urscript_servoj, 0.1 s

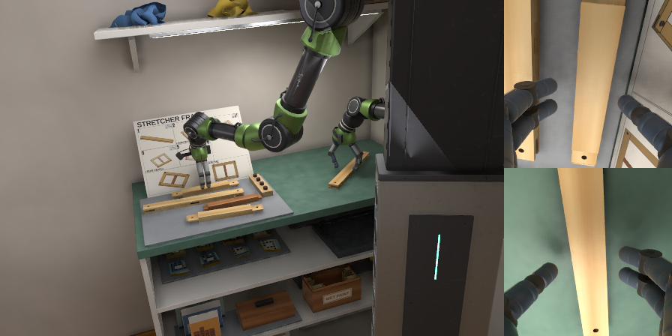R joints -40 30 55 21 -55 143, 531 195 42, -2 -6 -100, -35 -94 7, 59, tips 0 -39 145, 12 38 146, -12 38 146. L joints 64 21 72 23 -64 139, 353 712 50, -6 -4 -100, 88 47 -7, 59, tips 0 39 146, 12 -38 147, -12 -38 146. Torso joints 746. Base. Camera -980 188 662, 90 22 -38, 21 -97 -9
servoj([-0.6995, 0.5316, 0.9642, 0.3659, -0.9579, 2.4937]) # right
rq_move(135) # right
set_thumb([0.000, -0.039, 0.145]) # right
set_index([0.012, 0.038, 0.146]) # right
set_middle([-0.012, 0.038, 0.146]) # right
servoj([1.1221, 0.3675, 1.2505, 0.3938, -1.1190, 2.4303]) # left
rq_move(135) # left
set_thumb([0.000, 0.039, 0.146]) # left
set_index([0.012, -0.038, 0.147]) # left
set_middle([-0.012, -0.038, 0.146]) # left
set_torso([0.746])
set_base([0.000, 0.000, 0.0000])

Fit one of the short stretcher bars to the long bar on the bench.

servoj([-0.6995, 0.5344, 0.9431, 0.3707, -0.9408, 2.4855]) # right
rq_move(141) # right
set_thumb([0.000, -0.035, 0.145]) # right
set_index([0.012, 0.034, 0.146]) # right
set_middle([-0.012, 0.034, 0.146]) # right
set_middle([-0.012, -0.038, 0.147]) # left
